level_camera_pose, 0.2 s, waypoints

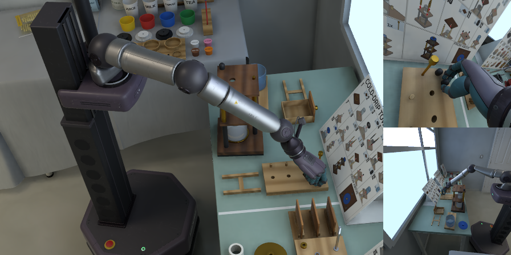R 266 1454 1119, 0 100 0, 85 0 -52, 12, tips 15 34 124, 24 61 125, 7 61 125, -10 40 58, -21 40 53. Base. Camera 1490, -7 72 69, 99 10 0
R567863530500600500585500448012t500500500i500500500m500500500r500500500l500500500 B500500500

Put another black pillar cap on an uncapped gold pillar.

R567860530500600500585500448000t500508498i500497499m500496498r500501498l500501499
